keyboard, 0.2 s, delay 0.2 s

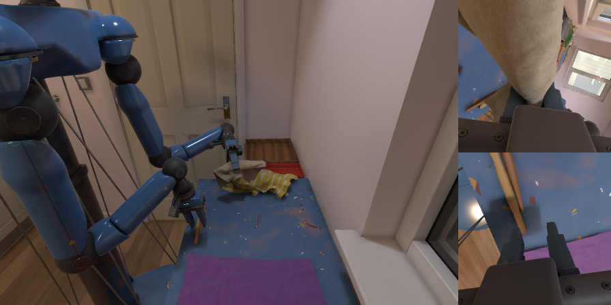R -136 607 605, 21 98 -1, 98 -21 -5, 32. L 2 535 821, 16 37 -91, 7 -93 -37, 19. Base. Camera 1504, -2 48 87, 100 5 0

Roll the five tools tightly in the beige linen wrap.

R> x3 L> d3 f10 s11 i3 q1 j7 x3
